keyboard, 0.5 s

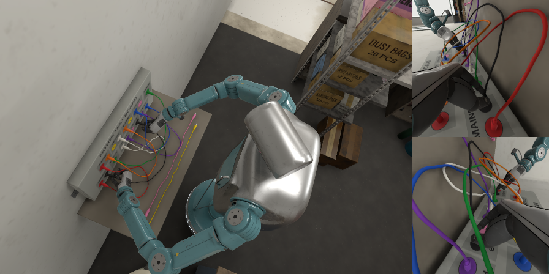R -138 1271 609, -73 62 30, -37 1 -93, 2, tips 15 34 125, 16 60 126, 6 44 74. L -250 1267 336, -73 61 30, -37 1 -93, 2, tips 15 -34 124, 16 -59 125, 7 -44 75. Base. Camera 1346, 12 91 40, 99 -14 0

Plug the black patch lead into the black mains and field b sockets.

R> w1 x2 thumb 0 4 -1 index 1 -8 -2 L> f1 w1 x2 thumb 1 -5 -2 index 0 5 -1 middle 0 0 -1
